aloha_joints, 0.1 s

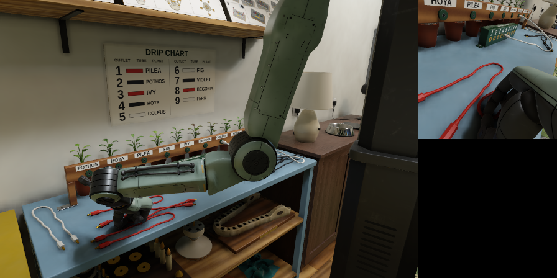R joints -39 6 78 -41 -93 133, 510 145 778, 34 2 -94, 7 -100 1, 0, tips 23 46 129, 25 64 132, 8 54 76, -14 52 67. Torso joints 744. Base. Camera -109 573 1263, 56 -78 -28, -81 -59 1
[-0.680, 0.111, 1.356, -0.715, -1.617, 2.317, 0.00, 0.023, 0.046, 0.129, 0.025, 0.064, 0.132, 0.008, 0.054, 0.076, -0.014, 0.052, 0.067, 0.744, 0.000, 0.000, 0.000]

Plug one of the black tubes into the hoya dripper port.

[-0.677, 0.103, 1.378, -0.717, -1.620, 2.300, 0.00, 0.025, 0.066, 0.117, 0.029, 0.045, 0.119, 0.008, 0.054, 0.075, -0.014, 0.052, 0.066, 0.744, 0.000, 0.000, 0.000]
